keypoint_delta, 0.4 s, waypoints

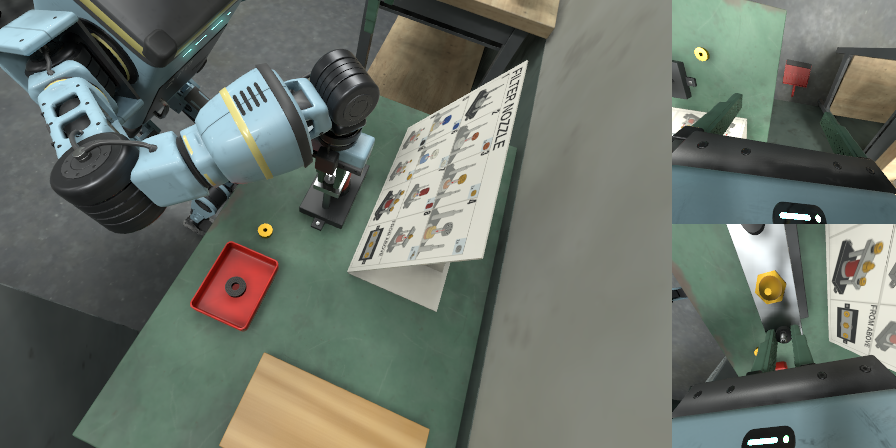R 43 519 343, 0 100 0, 92 0 -38, 21. L 144 453 743, 0 100 0, 43 0 90, 110. Base. Camera 650, 9 90 43, 99 -10 0

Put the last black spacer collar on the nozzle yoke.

R499505501508500496493499502 L500500500 B499500500
